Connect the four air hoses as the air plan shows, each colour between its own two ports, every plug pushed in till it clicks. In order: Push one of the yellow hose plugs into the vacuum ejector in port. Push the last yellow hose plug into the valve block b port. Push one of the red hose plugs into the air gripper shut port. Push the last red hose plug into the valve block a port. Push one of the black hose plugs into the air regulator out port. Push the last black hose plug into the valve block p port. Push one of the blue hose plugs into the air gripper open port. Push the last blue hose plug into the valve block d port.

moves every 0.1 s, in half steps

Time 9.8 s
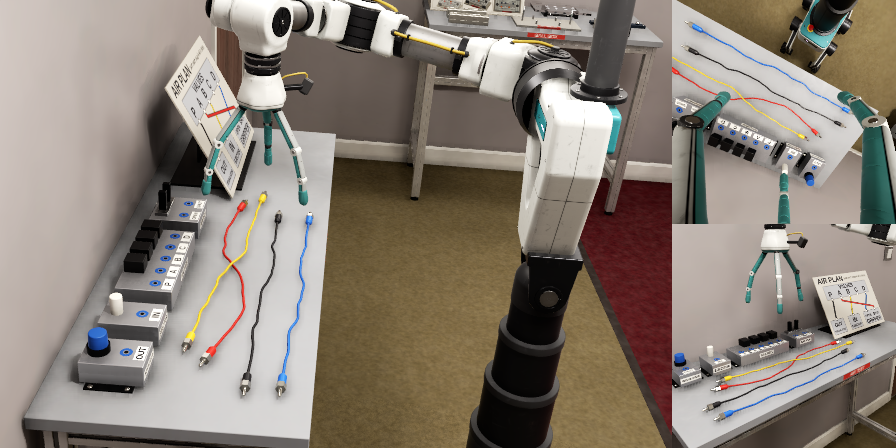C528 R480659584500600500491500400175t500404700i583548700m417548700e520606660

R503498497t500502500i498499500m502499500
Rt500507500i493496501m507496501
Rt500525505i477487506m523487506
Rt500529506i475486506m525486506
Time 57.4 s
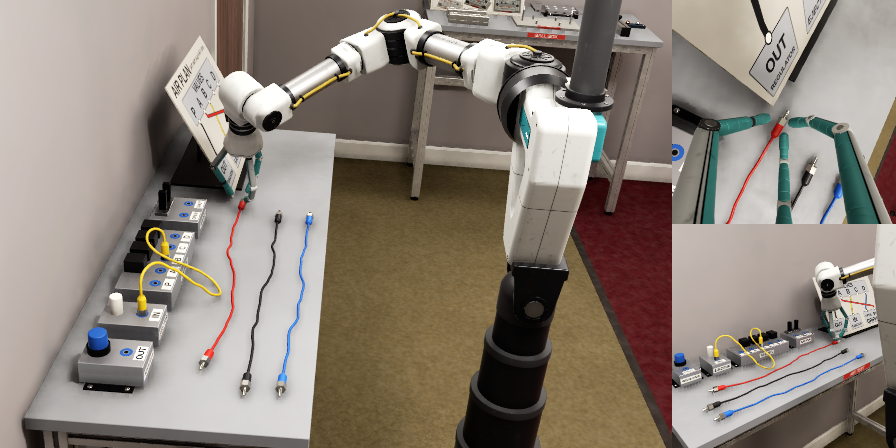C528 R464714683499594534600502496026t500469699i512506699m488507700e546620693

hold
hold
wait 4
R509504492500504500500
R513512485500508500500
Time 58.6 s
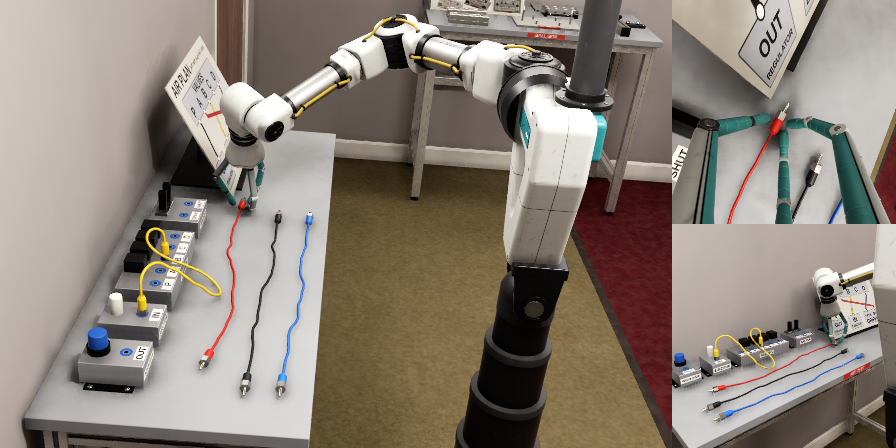C528 R466720681501594534600502492022t500469699i510506699m491505699e545622692

hold
Rm498501501
Rm496502502
Rm493502503
Rm490503504
Rt500502500i499499500m498500501
R503506500t500508500
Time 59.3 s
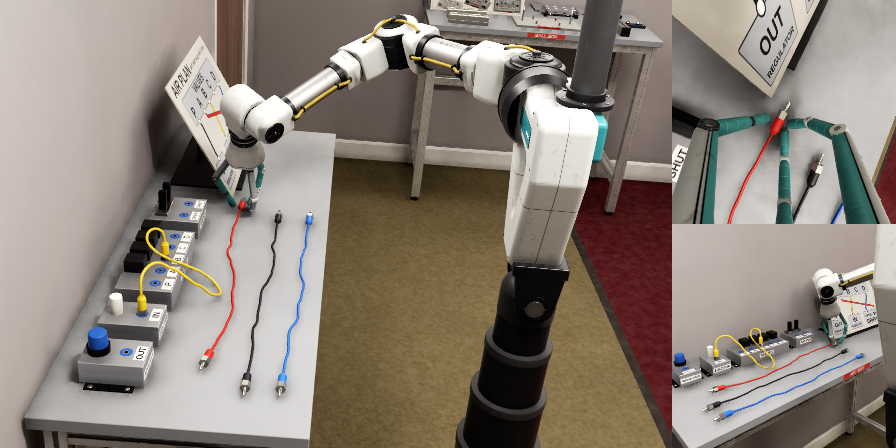C528 R466720681501594534600502492021t500469699i509506699m493505699e545622692

R503508500t500511500
R503508500t500511500
R504508502t500511500
R504508502501502499500t500502499i496498498m500498500
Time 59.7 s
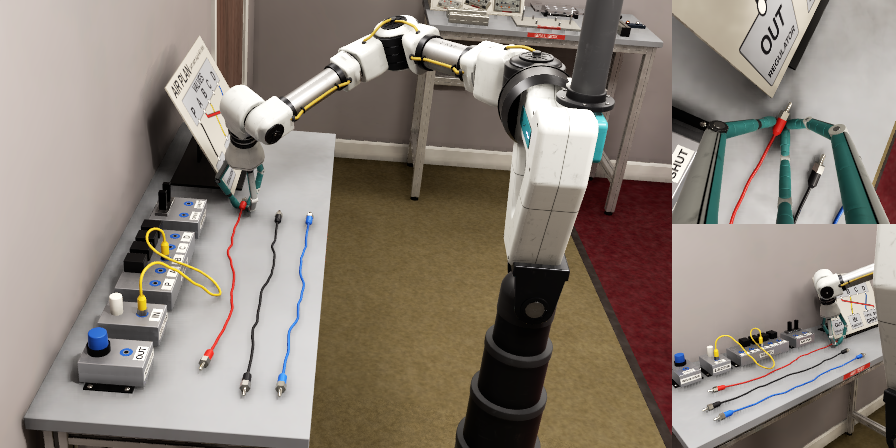C528 R465721681500594534600503492012t500480700i509506699m495506698e545623692

Rt500507497i489493495m508493497
Rt500513495i482489492m515489493
R506504500t500515495i483489492m515489493
R507498502i482489492m515489493
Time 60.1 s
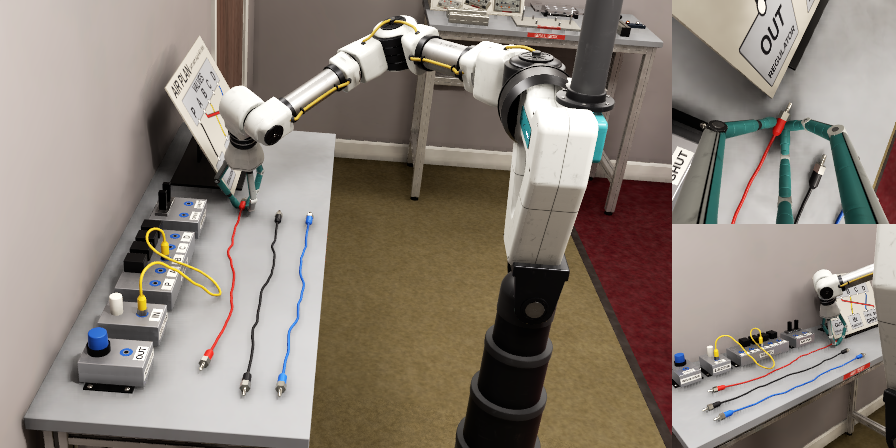C528 R465721681500594534600503492007t500481698i505503698m497504697e545623691

R506492500
R506478500
R504460499499502501500t500512497i486491494m512491494
R506424495488518514500t500509498i489493495m509493496
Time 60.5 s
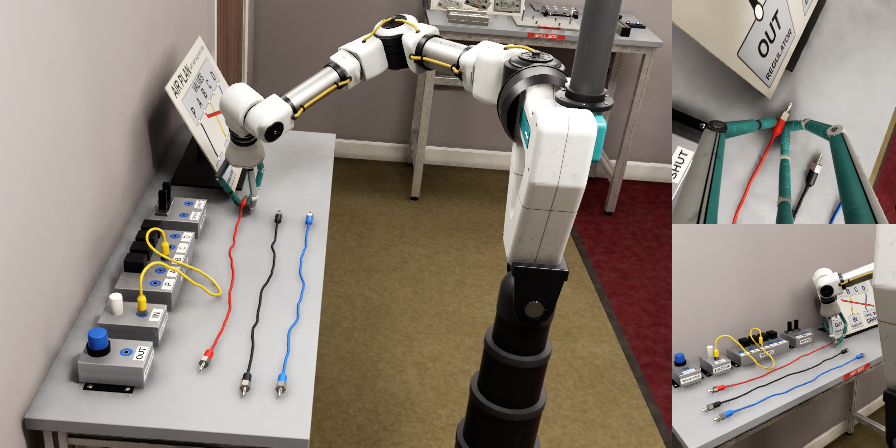C528 R466719681501594534600502491007t500481698i505503698m496504697e546622692

R506396489477536526500e558466537
R502384482467550535500e574464543
R494392473461556541500t500511497i488492495m511492495e570472539
R482412465460560542500t500510497i489493495m510493495
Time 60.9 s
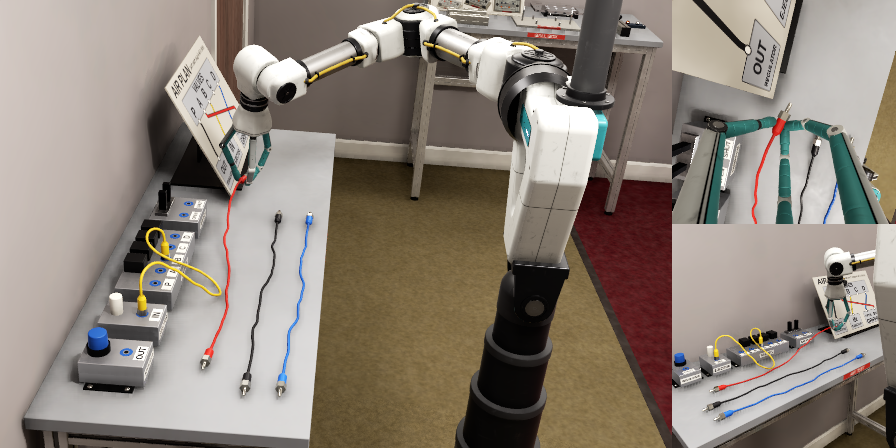C528 R465701678490598520592516466008t500480699i505503698m496504698e557616699

R471430459460562542500
R463446456460562542500m510493496
R457460455460560545500
R453476457460560545500
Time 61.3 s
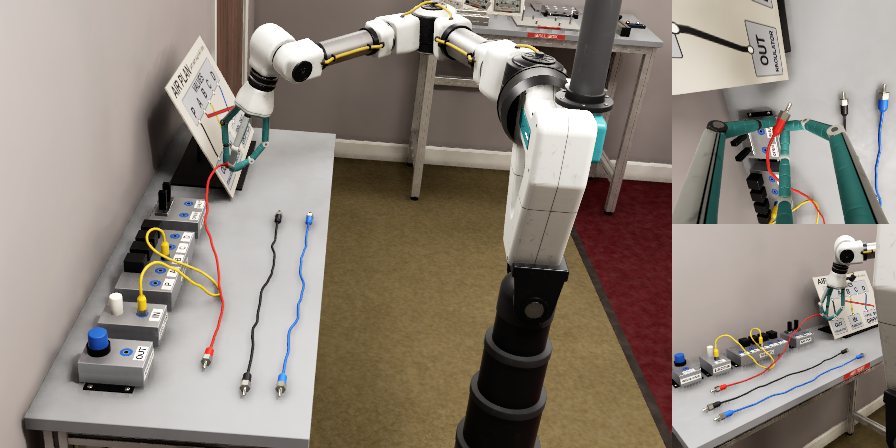C528 R458691670469595504568525431008t500480699i505503698m496504698e565616702

R450488459460560545500
R447500462458560543500
R447510465460560545500i488492495m511492495
R449520471460560545500
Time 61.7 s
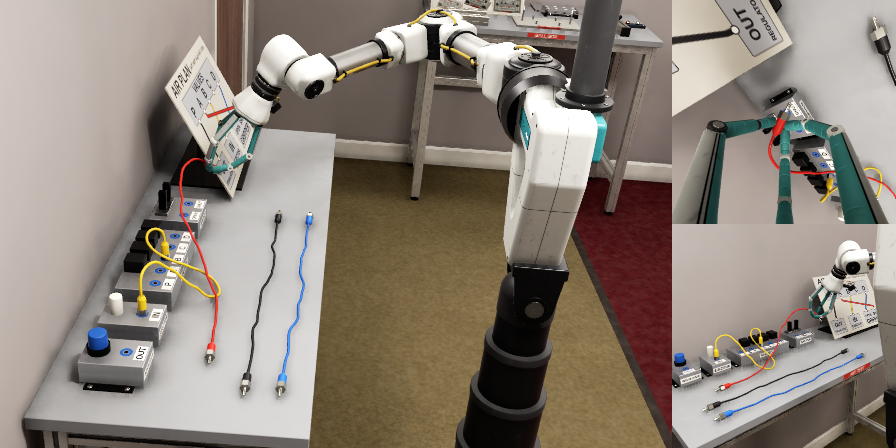C528 R447690664446584498532519407008t500480699i505503698m496504698e569621704

R453528475460558545500t500512496i486491493m512491493
R456536481466548537500t500514496i483490492m514490493
R458540484475534526500t500515495i482490491m515490492e485540489
R465534488487518515500t500512496i485492493m512491494e478526488
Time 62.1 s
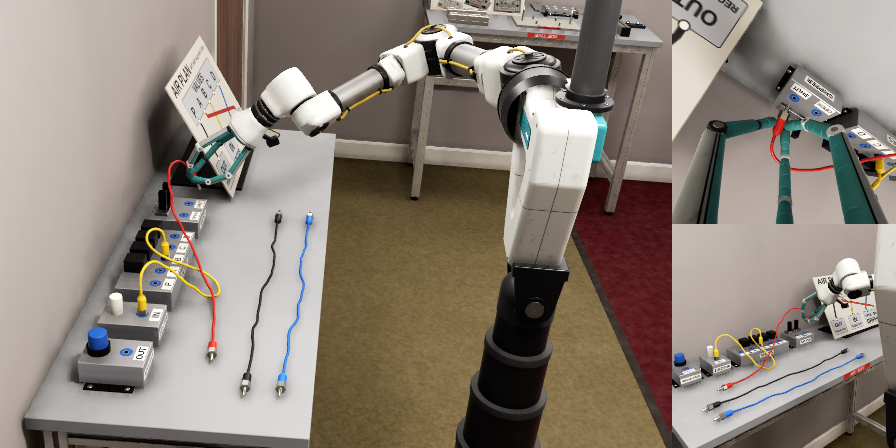C528 R437695661429570502500503400007t500481698i505503698m497504697e568629703

R478528493t500509498i488493495m509493496
R489518497
hold
R499502499t500510497
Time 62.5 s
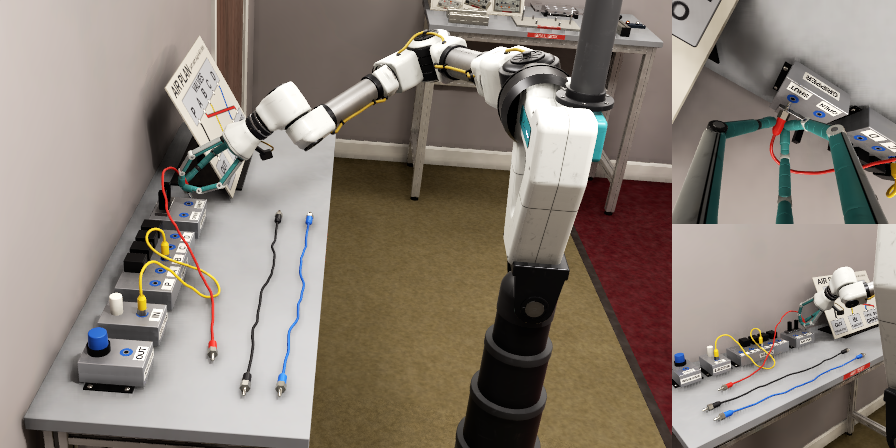C528 R434699660427568502497500400008t500480699i505503698m497504698e565631701

hold
hold
hold
hold
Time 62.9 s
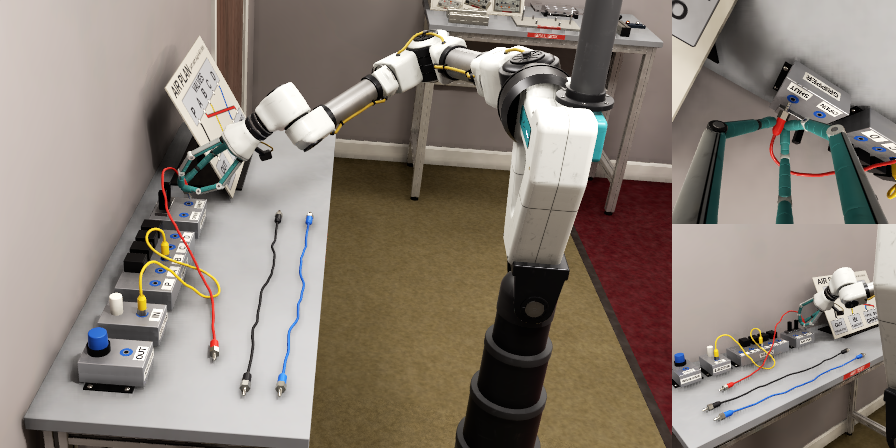C528 R433700660427568502497500400008t500480699i505503698m497504698e565631701

R503502497497504500500
R503508497496506501500
R500512497
R497510497
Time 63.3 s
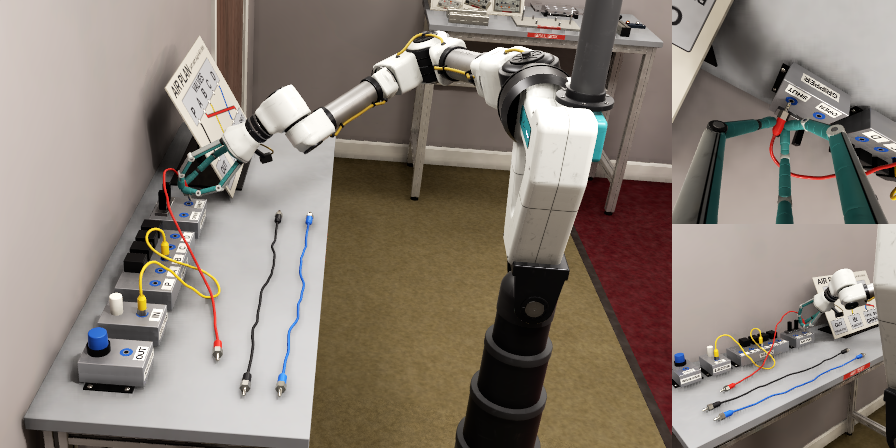C528 R434701660427568503495498400008t500480699i505503698m497504698e565632701

R494508497499500501500
R493504495
R492504497
R493502495
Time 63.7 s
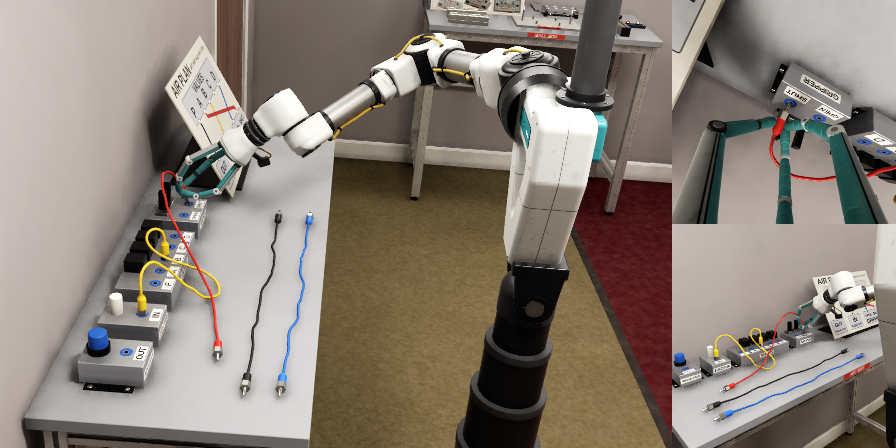C528 R432703660426568502495497400008t500480699i505503698m497504698e564633700

R501502499499500511500
R513502499500502524500
R524504500501502537500
R530506497502500544500t500511497i486492494m511492495
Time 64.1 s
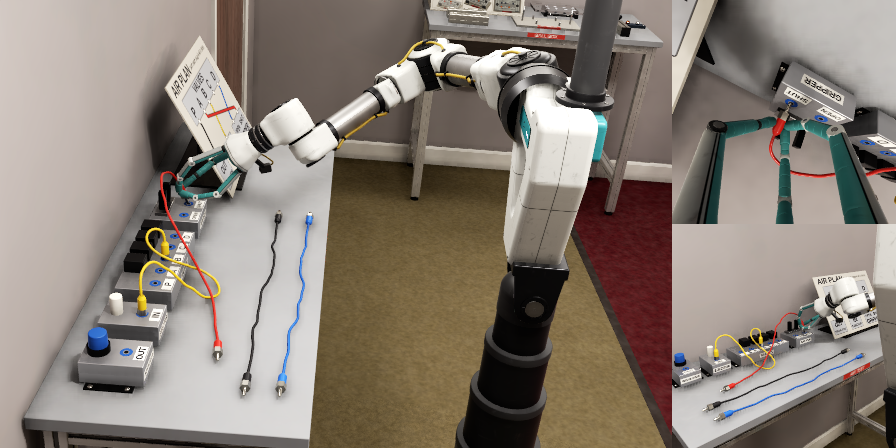C528 R433703660420559503494497400008t500480699i505503698m496504698e568637701

R529510496501498545500t500513496i484491493m513490493
R527512497501498540500t500515495i483490491m515489492
R520510495500498527500
R512504495501498516500
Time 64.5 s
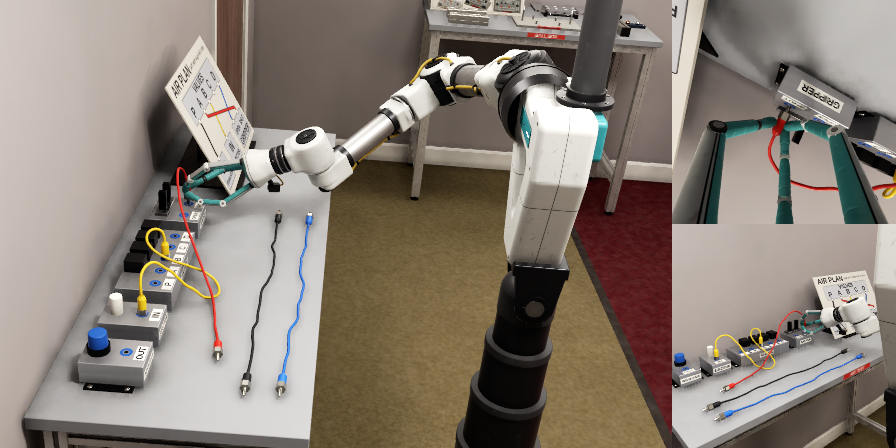C528 R436703660408540503495497400007t500481698i504503698m496504698e575645701

hold
hold
hold
hold
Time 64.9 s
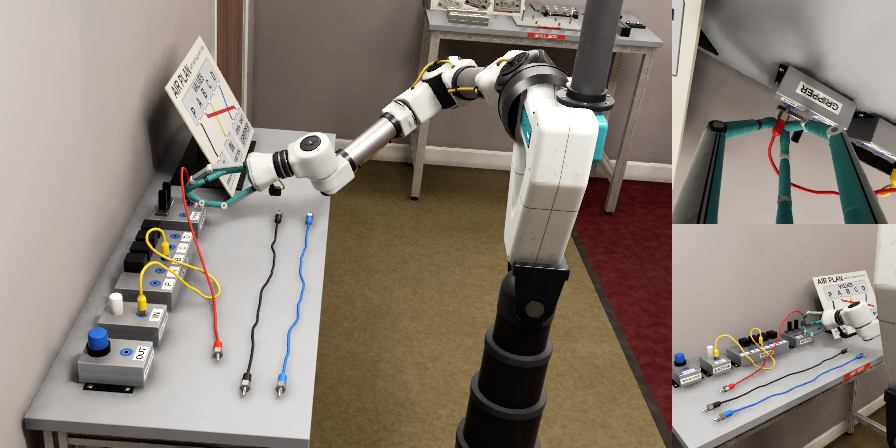C528 R436703660407537503496497400007t500481698i504503698m496504698e576646701

R500502497499500499500
R500508497499500496500
R500512497
R503514497
Ri484490492
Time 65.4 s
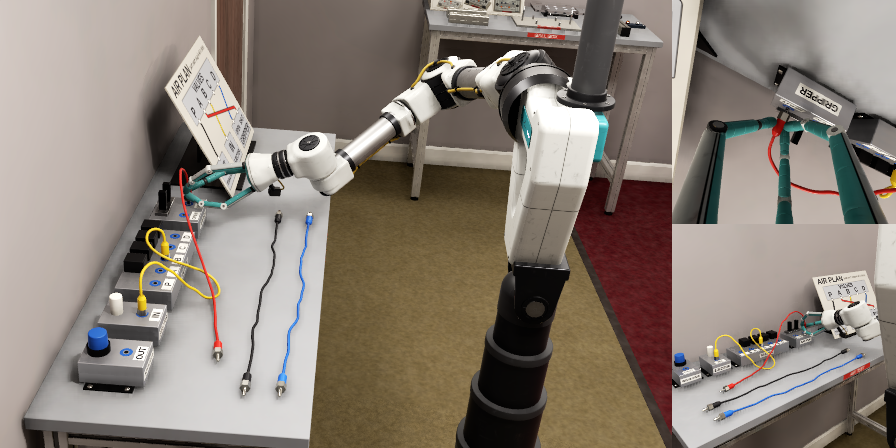C528 R436705660408538503496497400007t500481698i504503698m496504698e576646701

R503508497
hold
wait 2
R503500497500500500500t500511497i488492494m512492494
R501496499t500504499i496497498m504497498
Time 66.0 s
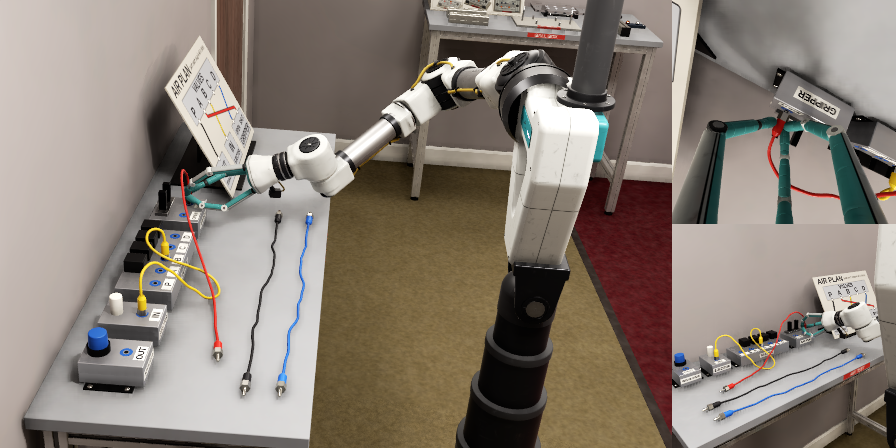C528 R436705660408538503496497400007t500481698i504503698m496504698e576646701

R499488501501500489500t500499500i501500500m499500500
R497480503500500476500t500499500i501501500m499500500
R494474505500500462500t500498500i502501500m499500500
R494474505500500452500t500498500m498500500
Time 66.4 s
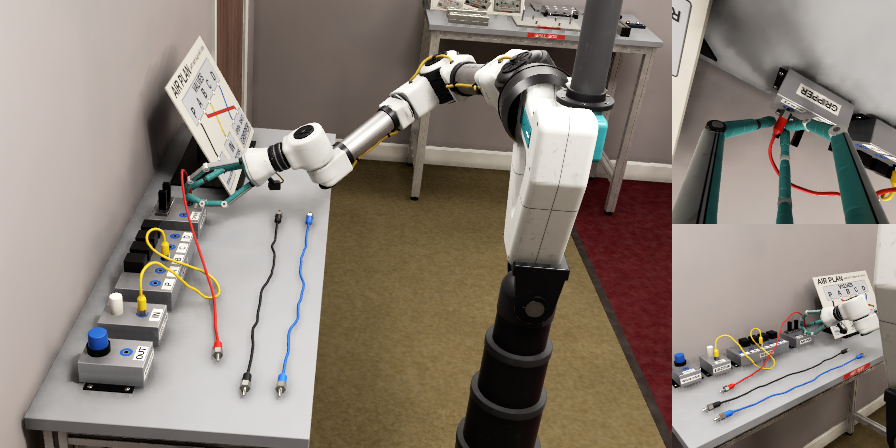C528 R436704661412548503496497400012t500479699i507506698m494505698e574642702

R493480507501500445500t500497500i502500499m496501500
R494486505500498438500t500499500
R493490504499498433500t500502500
R491492502499498428500t500503500e397432464
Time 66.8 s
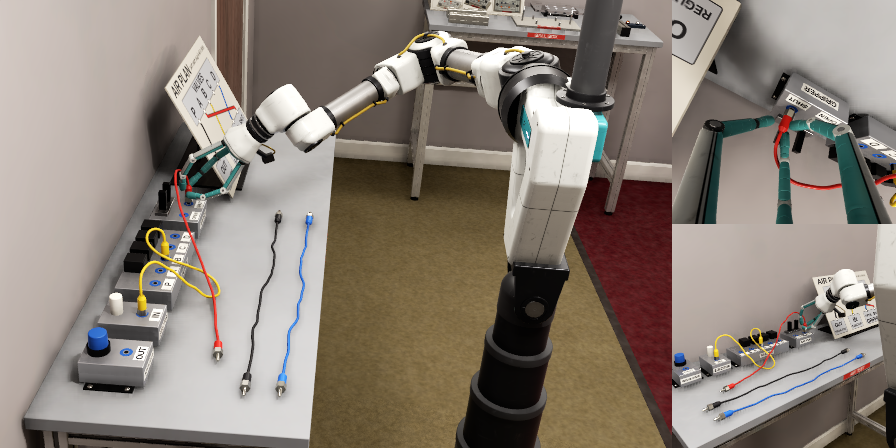C528 R435703662433574502496498400019t500477699i509510698m491506698e564631701

R489494499500498422500t500504500i500494499
R487494498501498424500t500503500i500493499
R489496497500498432500i500492499
R492498497500498443500i500491499
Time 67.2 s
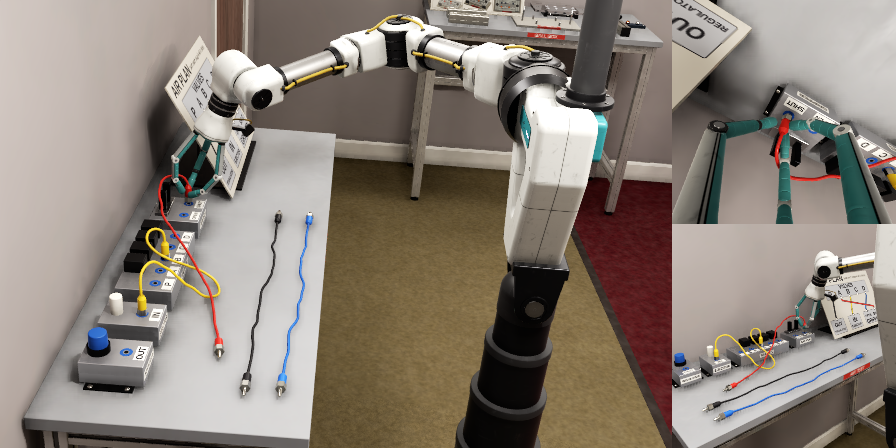C528 R435704662469595500497499400016t500482698i510509698m490507698e544622691

R494498497501500456500i499492499m501499500
R497498497501500472500i498494499
Ri496496499m502499499
Rm502499499
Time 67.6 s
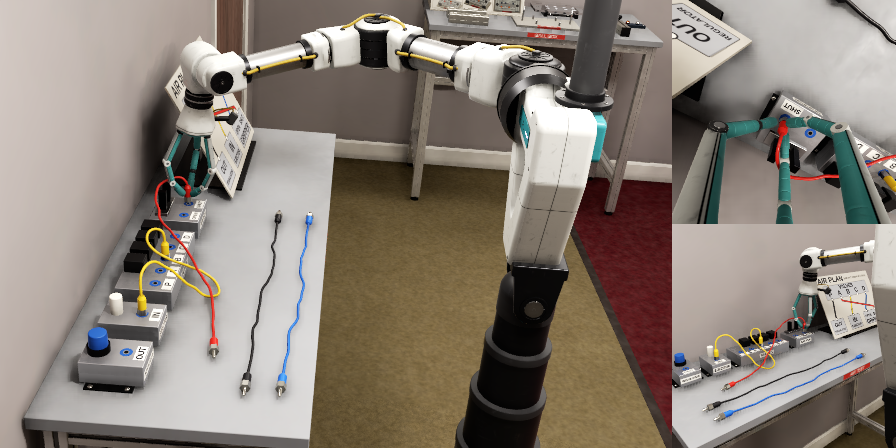C528 R435704662489599500497500400015t500482698i511503698m490507699e534620682

Ri496498499
Rm503498499
Ri496499499
hold
Rt500500501i500501501m499499501
Rt500505501i501502501m498500501
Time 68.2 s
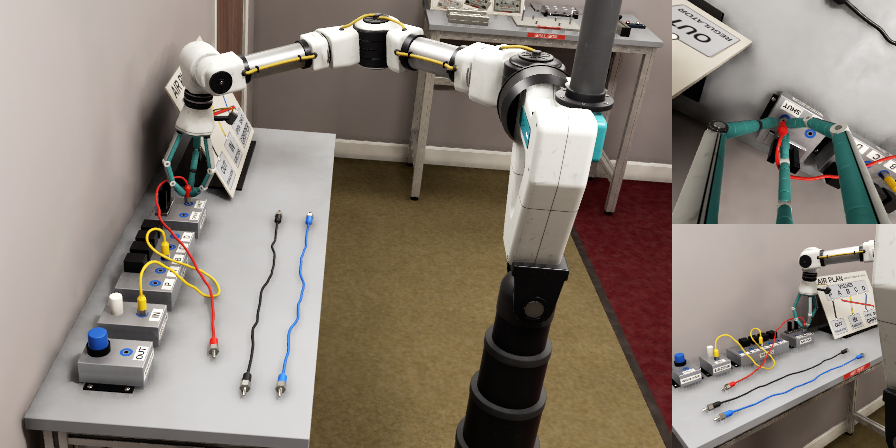C528 R435704662489599501497500400015t500482699i510504698m489507699e533620682

R501500499500502497500t500502500m499499500
Rt500506498i490495497m510493497
Rt500514494i478488491m522486491
R503500497500500500500t500523490i467482483m533480483
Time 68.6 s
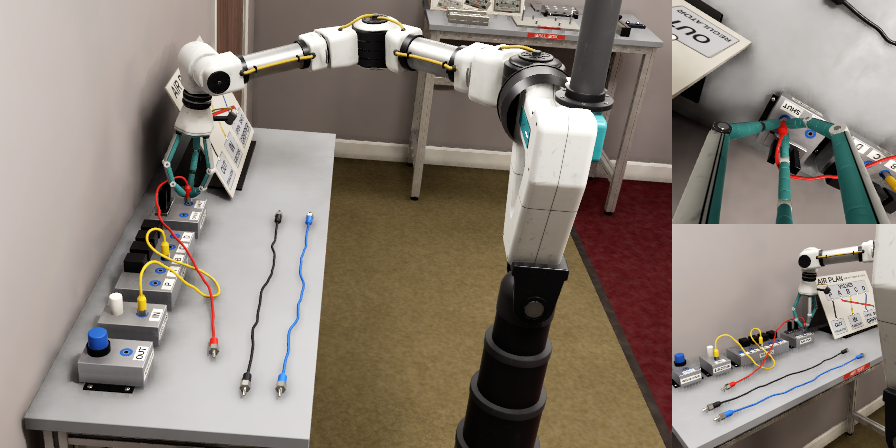C528 R435705662490600500497500400010t500487698i509504699m491506699e532620681

R503502500t500524490i465481481m535479481
R503512500
R503528500m534479481
R503540500
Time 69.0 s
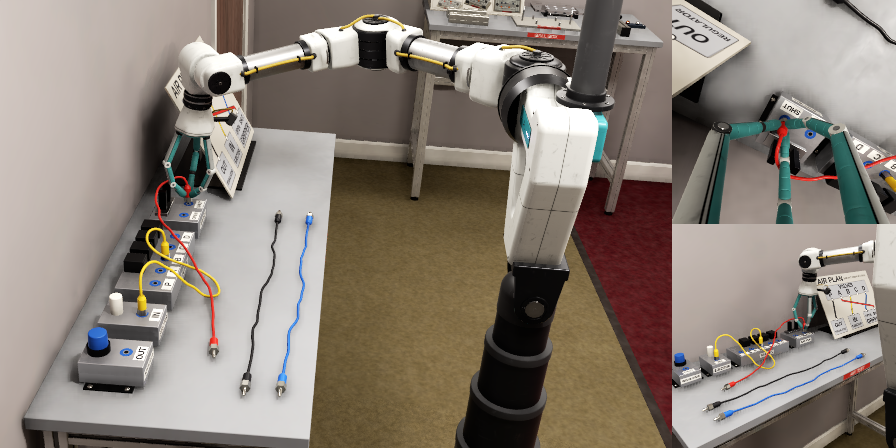C528 R435705662489599500497500400008t500488697i508503698m491507699e533620682

R503552500
R501554501
R501550501
hold
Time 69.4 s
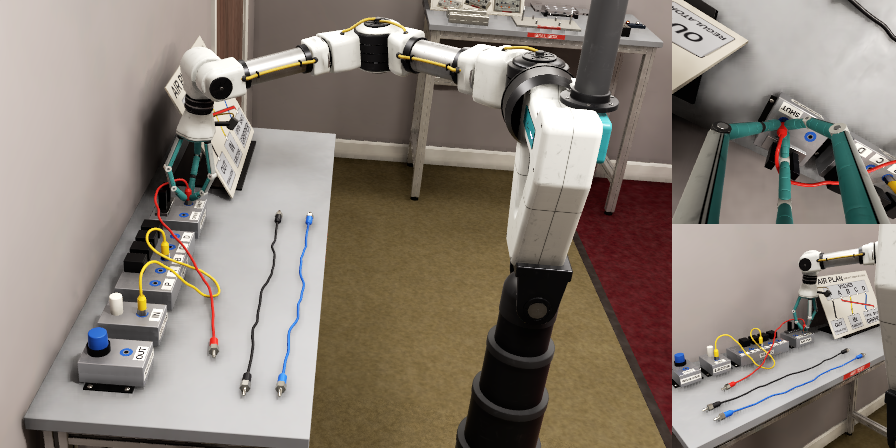C528 R436707662488599500497500400007t500488697i508503696m492506698e532622681

R500540503
R500524503
R500506503
R500498503
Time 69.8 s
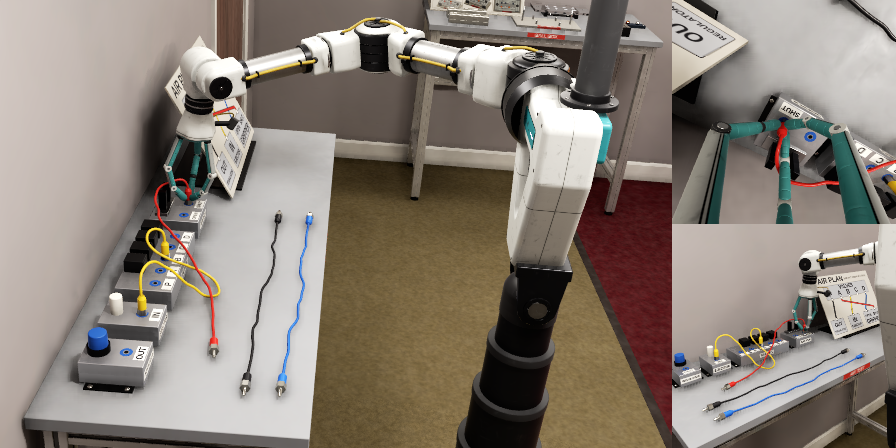C528 R436707662489599500497500400008t500488697i508503697m492507698e532622681

R501494501e501490501
R501494501
hold
hold
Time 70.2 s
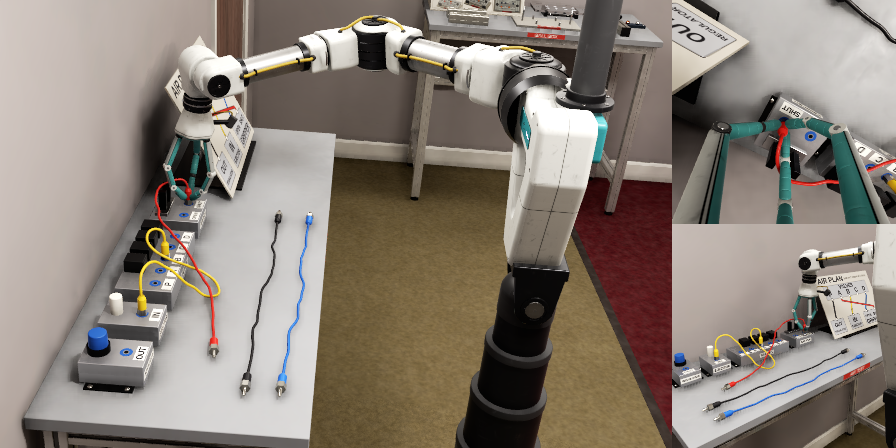C528 R436706662490600500497500400008t500489697i509503698m492507698e532621681

hold
hold
Rt500516494i475487488m524483487
Rt500502499i493498497m506494496
Rt500491502i509506501m491503500
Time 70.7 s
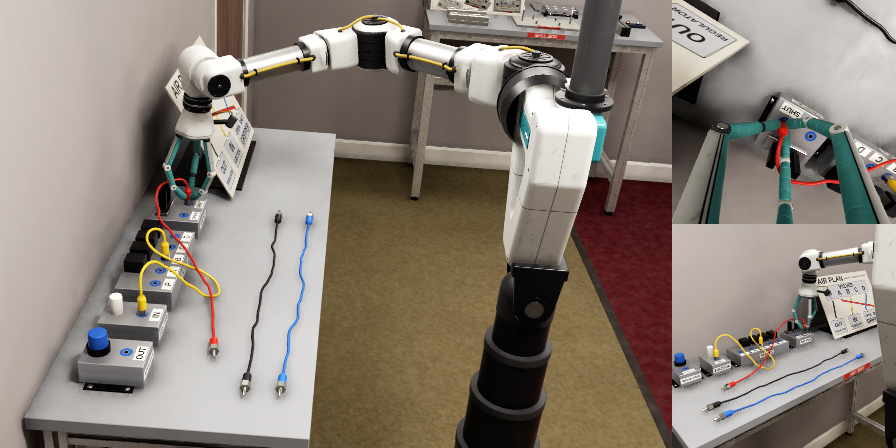C528 R436706662490600500497500400010t500487697i509504698m491508698e533621681

Rt500489503i511508502m488504501
Rt500489503i512508502m488504502
Rt500496501i505504501m490503502
R502496496i501500500m493502501
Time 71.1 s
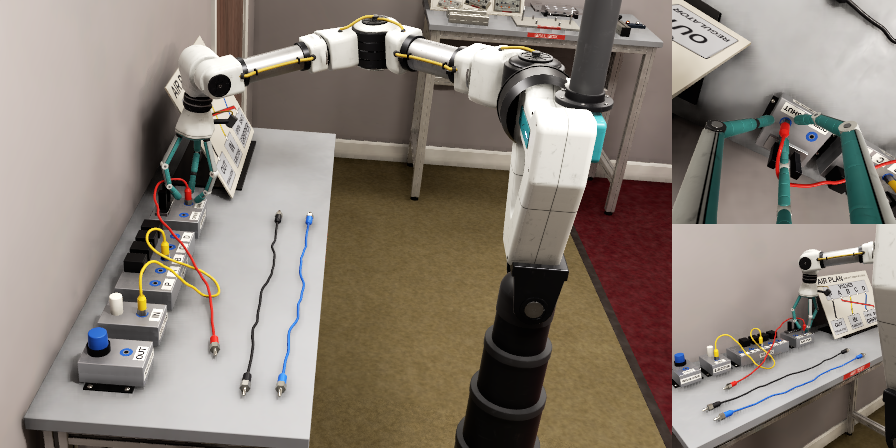C528 R436706663490599500497500400035t500476700i521512700m479512700e533620682

R502494496t500501500i499499500
R503484497
R504466496
R515424492499508499500m498500500
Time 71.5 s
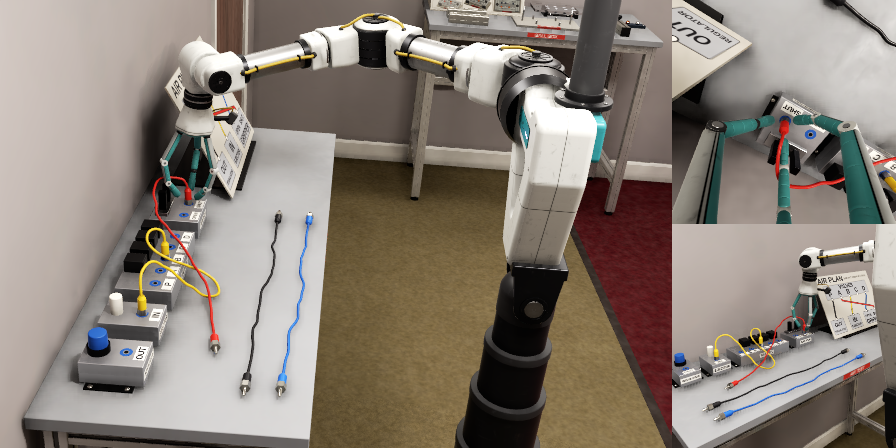C528 R436703662490599500497500400035t500477700i520511700m478513700e533620682

R528386486496518496500m499499500
R547376460491538490500e514450512
R566394430488558484500m500499500e508452506
R569430394484572479500m502500500e503466500
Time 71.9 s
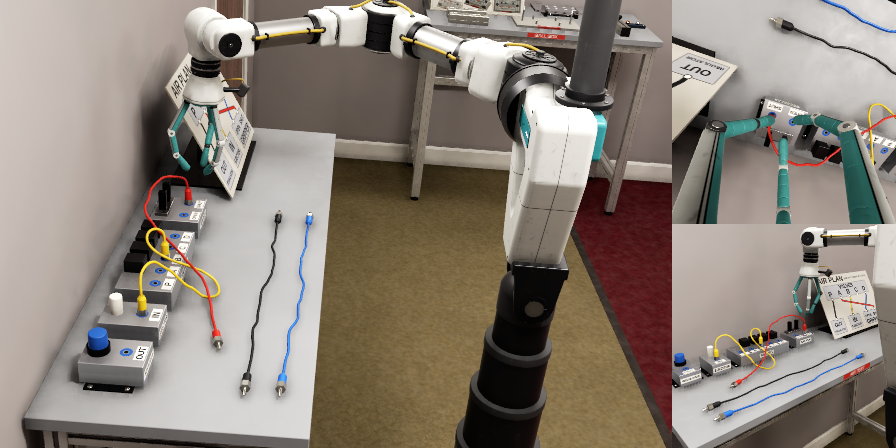C528 R444684655495600497473496404034t500477700i520511700m477512700e536612684

R566460370483576478500m503500500
R558486353483574478500
R549496345484568479500
R539508340484564482500e469504469
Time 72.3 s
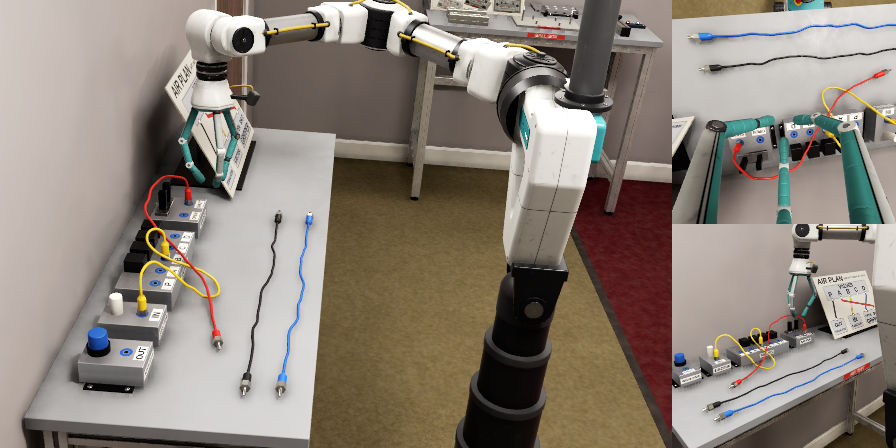C528 R454682629503599487434493425033t500477700i520511700m480512700e534610682

R533514337485558484500e466504466
R526522338487554485500e458510457
R523530338488552487500e457516453
R518532341488548487500e454522447
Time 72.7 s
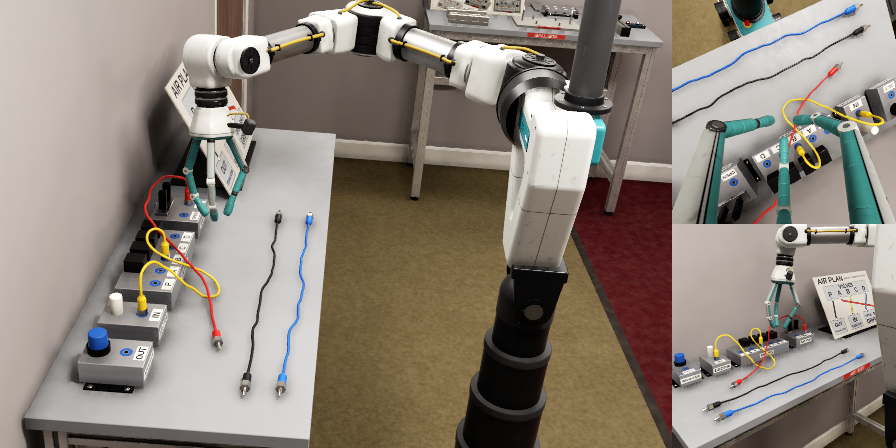C528 R458686601506598479413495450033t500477700i520511700m480512700e527611675

R514532339488546489500e453518440
R515546341489542488500
R509552343491540490500
R506564349492538491500
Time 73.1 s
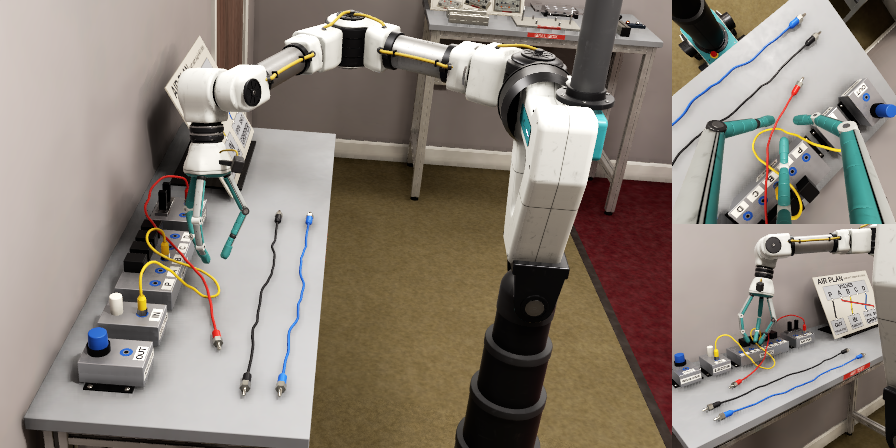C528 R459694574507596472404499474033t500477700i520511700m480512700e518615663

R503570354492534494500e460544426
R502578377493528495500e467546430
R502580404493520495500e475550439
R500572438496514498500e486546458
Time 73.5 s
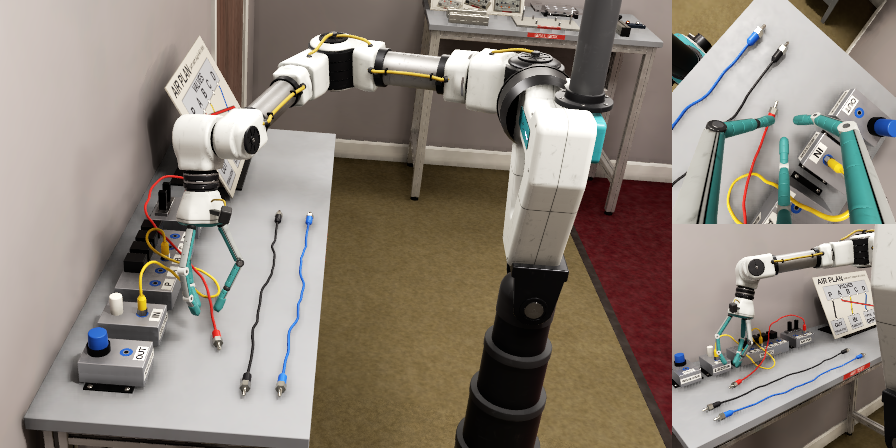C528 R459707553506594468401502489033t500477700i520511700m480512700e511622650

R503562465e494538476
R502540485499504501500
R502520493
hold
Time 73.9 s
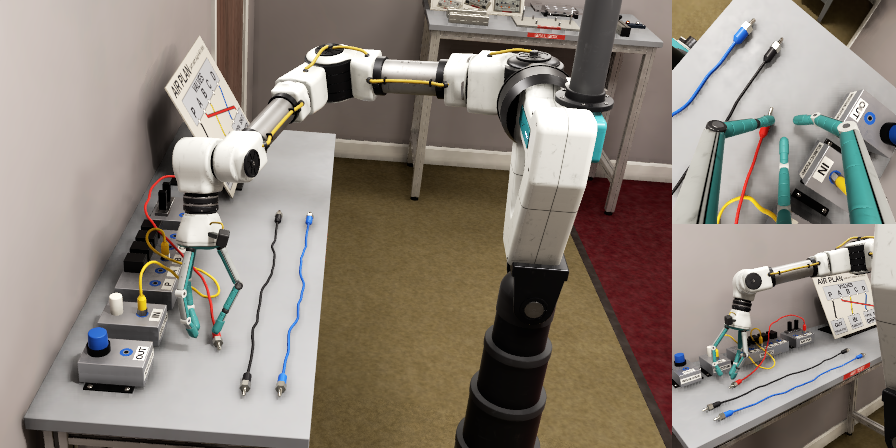C528 R459714550505594467400502492033t500477700i520511700m480512700e510627647

R501500499
hold
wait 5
Rt500492500i491495500m509494500
hold
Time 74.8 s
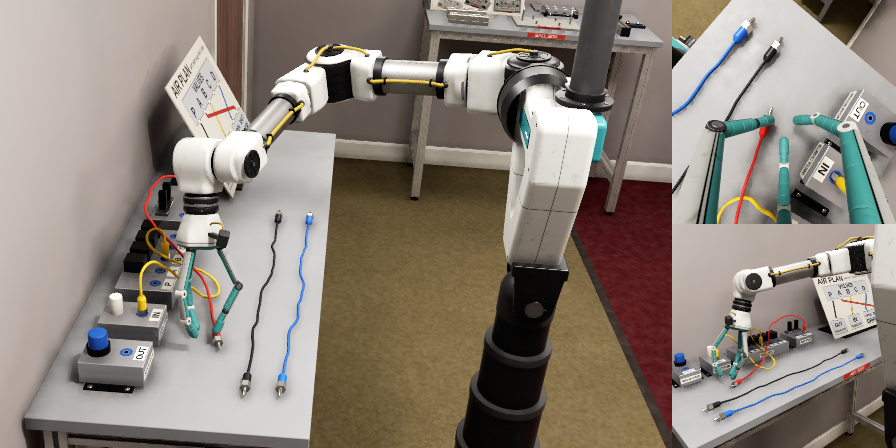C528 R459714551505594466400502492031t500475700i518510700m482510700e510627647

Ri492495500m508495500
hold
Ri498499500
hold
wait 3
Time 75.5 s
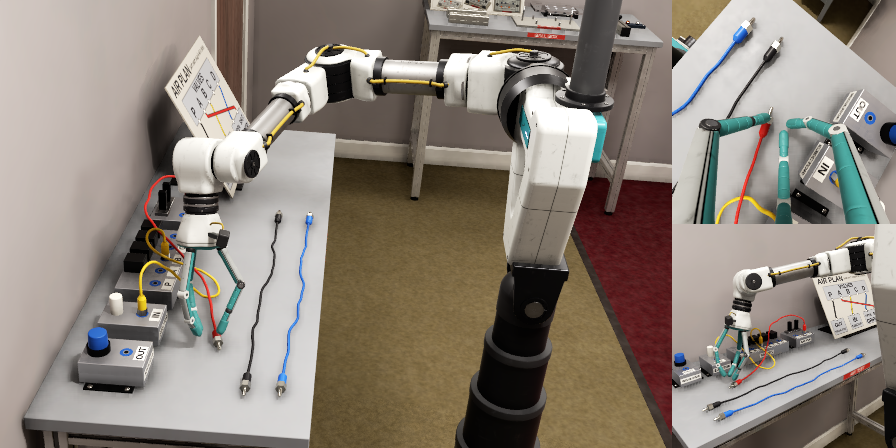C528 R459714551505594466400502492022t500469700i509505700m490505700e510627647

R508504506500492500500
R512508513499482501500
R516514518499476501500
R516516518499476501500
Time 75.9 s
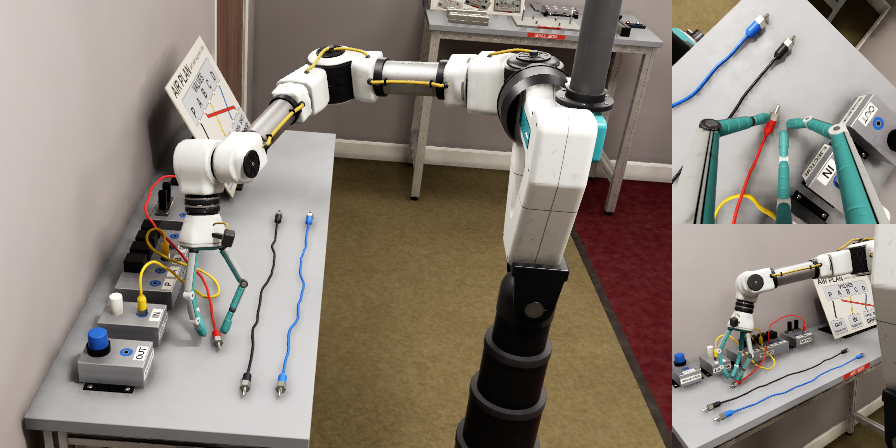C528 R461716553508594466402502482022t500469700i509505700m490505700e511628648

R512522511500482500500
R507524505
R503522500
R501518499
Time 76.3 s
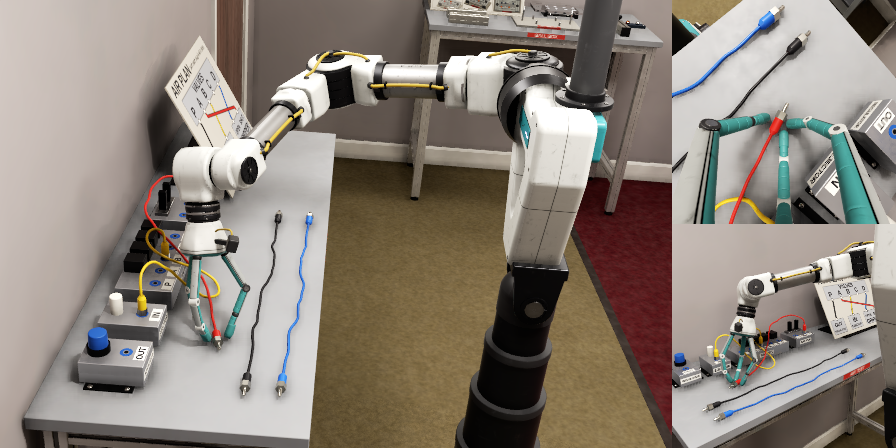C528 R462720554510594467403502476021t500469700i509505700m491505699e511631648

R503510497
Rm498502501
R504506496m495503502
Rm492504504
Rm489505505
Rt500504500i499500500m498501502
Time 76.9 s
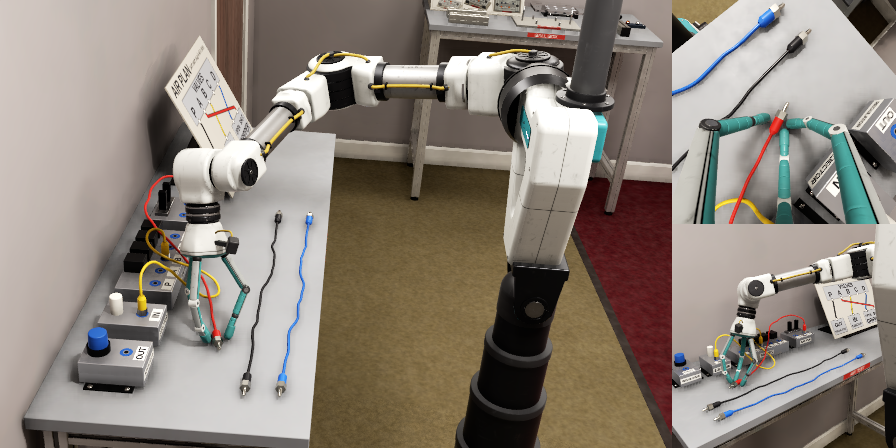C528 R462720554509594467403501476020t500469700i509505700m493504698e511631648

R503508497t500509500
R503510497t500513500
R504510496t500513500
R503512497t500513500
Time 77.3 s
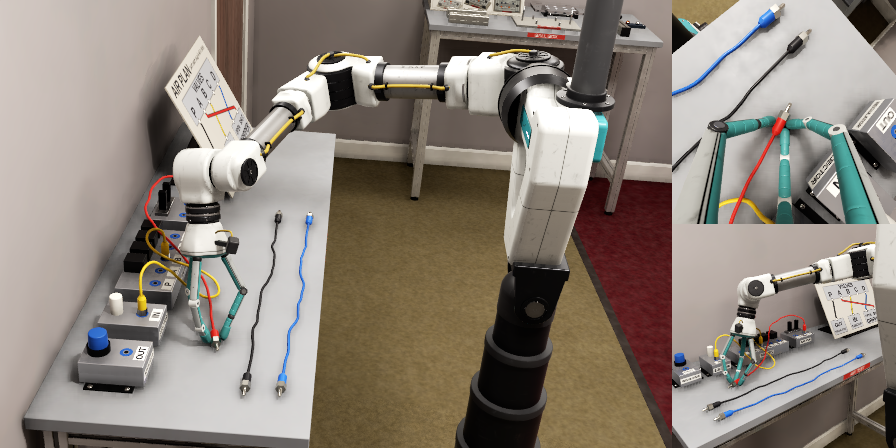C528 R462720554510594467403502476012t500480700i508506700m495505698e511631648

Rt500505498i492495497m505495498
Rt500509495i485489493m513490494
Rt500515493i481487490m519486490
R501508499i482489491m517489492
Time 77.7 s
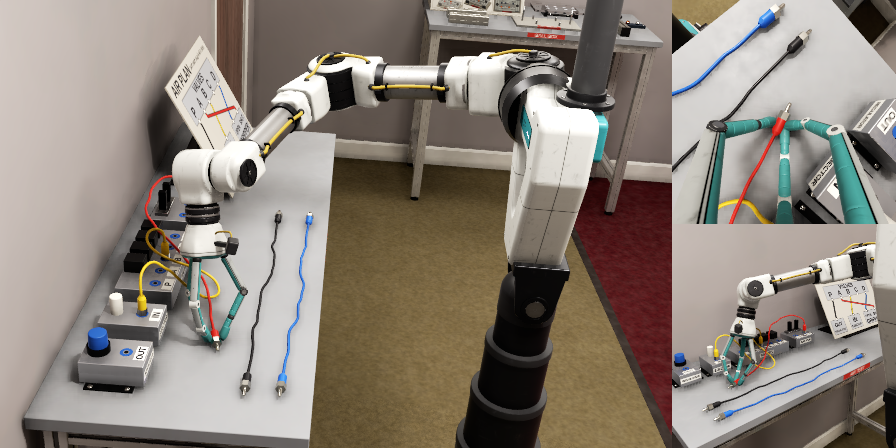C528 R462721554510594467403502476007t500480698i505503698m497503697e511632647

R501502499
R501494499
R501482499
R504464499501498504500e498476507
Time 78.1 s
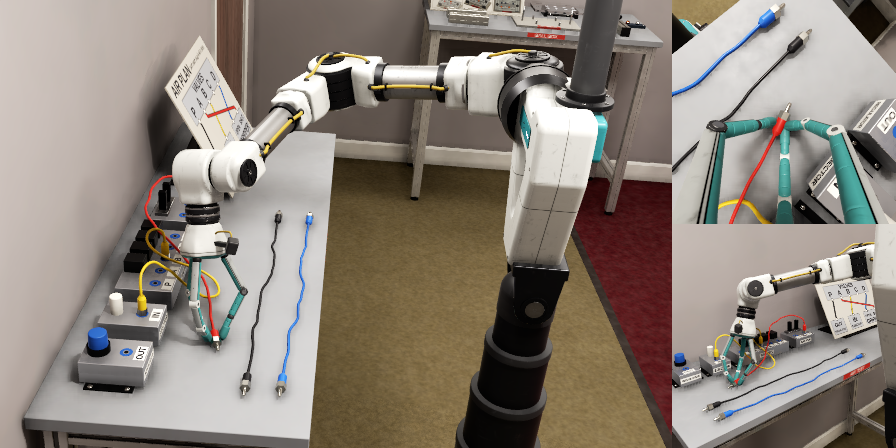C528 R462721554510594467403502476007t500481698i505503698m497503698e511631648

R511422503509486513500t500510498i488493495m510493496e498442513
R516384512520472525500e499414517
R513366526528458537500e501398516
R505374541533450543500t500512496i486491494m513491494
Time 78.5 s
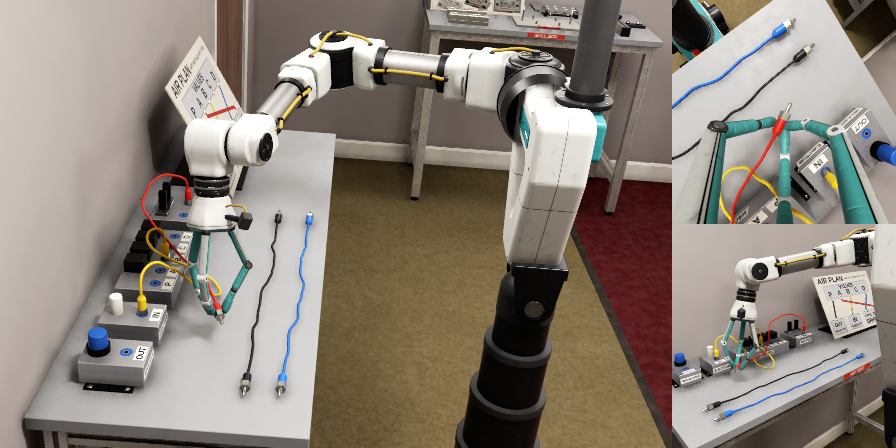C528 R463705557502597476407493463008t500481699i505504698m496504698e511619650

R490396555536446546500t500510497i488492495m511492495
R480418564539446546500t500511496m512492494
R470442571539446546500t500510497m511492495
R460460572539446546500
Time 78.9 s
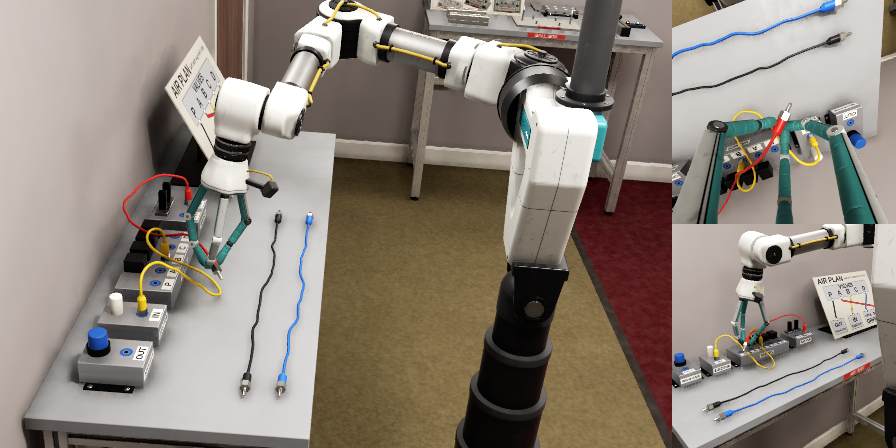C528 R459689569479598495428481433007t500481698i505504698m496504698e514606654

R454482571537446547500e522478536
R449496565537446547500e522490539
R446512560537446547500e521506541
R445522553537446547500e518522538
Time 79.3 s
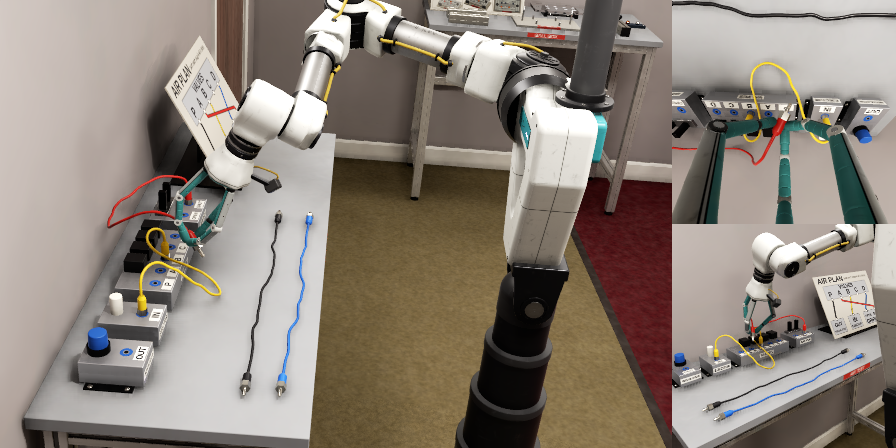C528 R448687582453588504459483411007t500481699i505504698m496504698e517603660

R445534544537446547500
R449542533536446546500t500511497i486491493m513491494
R454550523528458537500t500513497i484490492m515490493
R455550516517472525500t500515496i482489491m517489492
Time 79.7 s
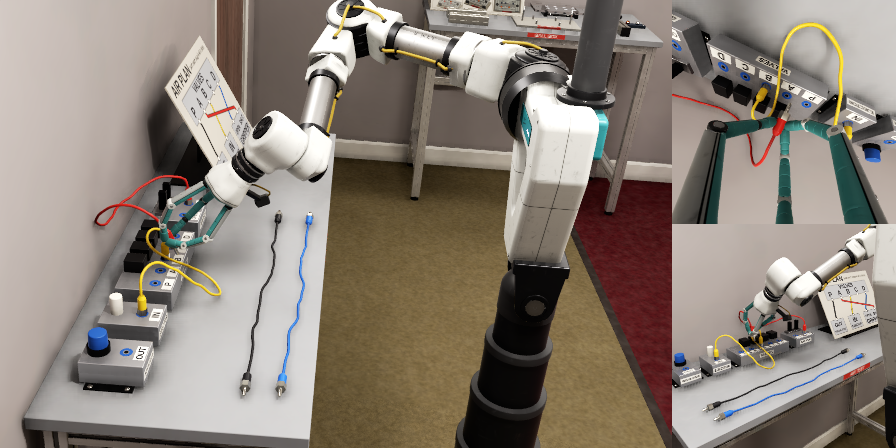C528 R437693589431573504491496400007t500481699i505503698m496504698e519610665

R464542508509486513500t500512496i485491493m513491493
R476530503t500509497i488493495m510493495
R490518498
R496506498
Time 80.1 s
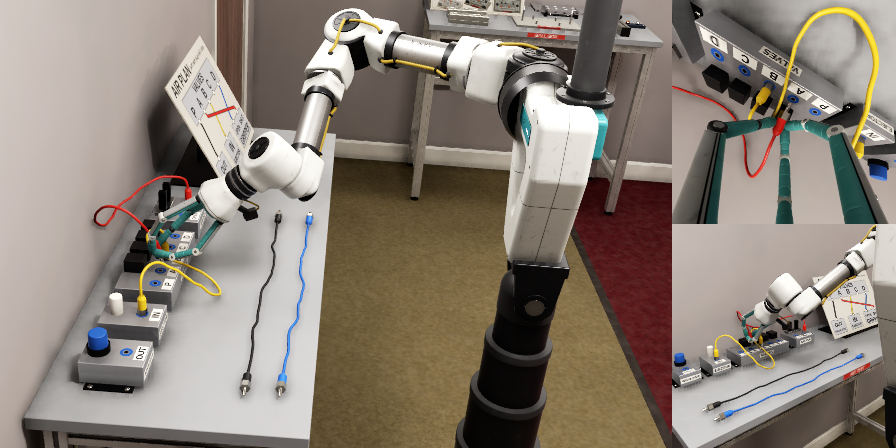C528 R432699590427568502497500400007t500481699i505504698m496504698e519615665

R500502497
hold
hold
hold
R503502497496502501500
